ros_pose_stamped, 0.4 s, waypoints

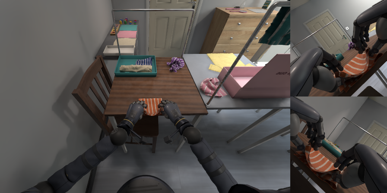R 502 -123 816, 66 27 -70, 65 27 71, 11, tips 15 34 124, 21 60 125, 4 60 125, -13 60 122, -27 61 109. L 506 -26 815, 62 -35 -70, -61 35 -71, 12, tips 15 -34 124, 21 -60 125, 4 -60 125, -12 -59 121, -28 -61 109. Base. Head -4 48. Camera 128 -6 1347, 67 -5 -74, -7 -100 0
right_pose: {position: {x: 0.5016, y: -0.1233, z: 0.8161}, orientation: {x: 0.512, y: 0.767, z: 0.320, w: 0.216}}
right_gripper: {position: 0.0113}
right_thumb: {thumb_x: 0.0149, thumb_y: 0.0337, thumb_z: 0.1243}
right_index: {index_x: 0.0209, index_y: 0.0600, index_z: 0.1249}
right_middle: {middle_x: 0.0041, middle_y: 0.0599, middle_z: 0.1251}
right_ring: {ring_x: -0.0128, ring_y: 0.0600, ring_z: 0.1218}
right_little: {little_x: -0.0274, little_y: 0.0610, little_z: 0.1092}
left_pose: {position: {x: 0.5058, y: -0.0258, z: 0.8155}, orientation: {x: -0.465, y: 0.797, z: -0.333, w: 0.196}}
left_gripper: {position: 0.0116}
left_thumb: {thumb_x: 0.0150, thumb_y: -0.0338, thumb_z: 0.1240}
left_index: {index_x: 0.0210, index_y: -0.0604, index_z: 0.1249}
left_middle: {middle_x: 0.0041, middle_y: -0.0603, middle_z: 0.1250}
left_ring: {ring_x: -0.0124, ring_y: -0.0588, ring_z: 0.1211}
left_little: {little_x: -0.0275, little_y: -0.0614, little_z: 0.1094}
base: {forward: 0.0000, left: 0.0000, turn_left: 0.000}
head: {pan: -0.071, tilt: 0.838}

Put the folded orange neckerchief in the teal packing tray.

right_pose: {position: {x: 0.4944, y: -0.1284, z: 0.8154}, orientation: {x: 0.525, y: 0.792, z: 0.260, w: 0.172}}
right_gripper: {position: 0.0253}
right_thumb: {thumb_x: 0.0149, thumb_y: 0.0252, thumb_z: 0.1243}
right_index: {index_x: 0.0209, index_y: 0.0682, index_z: 0.1250}
right_middle: {middle_x: 0.0041, middle_y: 0.0682, middle_z: 0.1250}
right_ring: {ring_x: -0.0128, ring_y: 0.0689, ring_z: 0.1218}
right_little: {little_x: -0.0275, little_y: 0.0706, little_z: 0.1095}
left_pose: {position: {x: 0.5000, y: -0.0226, z: 0.8151}, orientation: {x: -0.473, y: 0.823, z: -0.271, w: 0.159}}
left_gripper: {position: 0.0264}
left_thumb: {thumb_x: 0.0150, thumb_y: -0.0250, thumb_z: 0.1241}
left_index: {index_x: 0.0210, index_y: -0.0686, index_z: 0.1249}
left_middle: {middle_x: 0.0041, middle_y: -0.0685, middle_z: 0.1251}
left_ring: {ring_x: -0.0125, ring_y: -0.0693, ring_z: 0.1215}
left_little: {little_x: -0.0275, little_y: -0.0709, little_z: 0.1094}
base: {forward: 0.0001, left: 0.0000, turn_left: 0.000}
